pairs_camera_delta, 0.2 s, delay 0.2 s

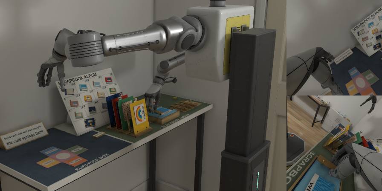R 57 80 2157, -2 96 28, -62 21 -76, 20, tips 16 32 135, 26 69 135, 7 69 136, -11 44 69. L -372 -41 1615, -1 96 29, 78 18 -59, 104, tips 9 10 133, 25 -112 135, 6 -113 135, -11 -113 131. Base. Camera 766, 0 -96 -29

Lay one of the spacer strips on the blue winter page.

R: position x=+0 y=+17 z=+5 rotation rx=+0.5 ry=+0.0 rz=-0.1 grip=+2 thumb thumb_x=+0 thumb_y=-1 thumb_z=+0 index index_x=+0 index_y=+1 index_z=+1 middle middle_x=+0 middle_y=+1 middle_z=+1 ring ring_x=+0 ring_y=-1 ring_z=-1 | L: position x=+0 y=+0 z=+0 | base forward=+0 left=+0 turn_left=+0.0
